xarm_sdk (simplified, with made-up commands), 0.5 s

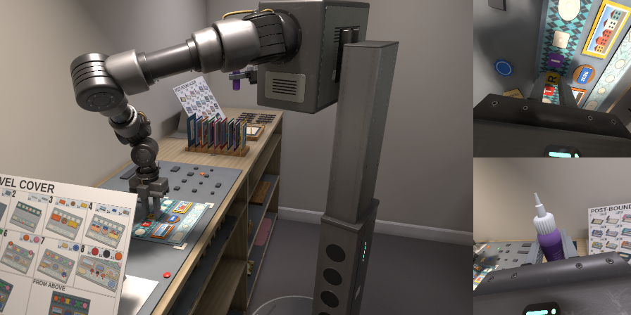R 555 -279 1215, 81 57 -14, 57 -82 0, 32. L 384 376 893, 0 0 -100, -94 -34 0, 25. Base. Camera -383 982 1467, 54 -75 -38, -81 -59 0
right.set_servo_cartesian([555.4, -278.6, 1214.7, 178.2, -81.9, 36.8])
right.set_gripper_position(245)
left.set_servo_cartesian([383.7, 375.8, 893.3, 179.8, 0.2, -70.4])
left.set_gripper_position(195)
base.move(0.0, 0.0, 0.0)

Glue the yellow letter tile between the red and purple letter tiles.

right.set_servo_cartesian([555.2, -278.8, 1214.9, 178.2, -82.0, 36.8])
right.set_gripper_position(0)
left.set_servo_cartesian([384.0, 375.7, 886.0, 179.9, 0.1, -70.3])
left.set_gripper_position(311)
